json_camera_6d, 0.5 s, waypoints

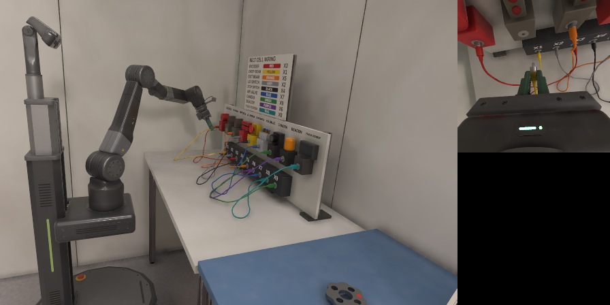R -101 -144 1704, 42 83 36, 29 26 -92, 12. Base. Camera 1328, 7 -97 -25
{"arm": {"position": [-0.101, -0.144, 1.704], "rotation": [0.863, -0.488, 0.132, 0.286, 0.257, -0.923], "gripper": 0.012}, "base": [0.000, 0.000, 0.000]}

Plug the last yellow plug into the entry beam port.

{"arm": {"position": [-0.060, -0.143, 1.729], "rotation": [0.834, -0.512, 0.205, 0.376, 0.257, -0.890], "gripper": 0.000}, "base": [0.000, 0.000, 0.000]}
